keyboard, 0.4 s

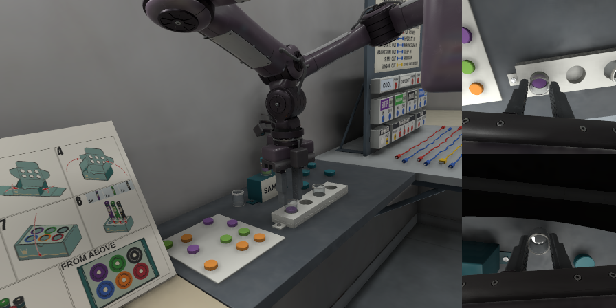R 128 293 952, -9 99 6, 56 0 83, 29. L 109 269 673, 0 100 0, 86 0 52, 31. Base. Camera 324, -2 23 97, 100 9 0

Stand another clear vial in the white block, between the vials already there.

R> d6 r44 s21 q1 x3 L> a40 r9 s12
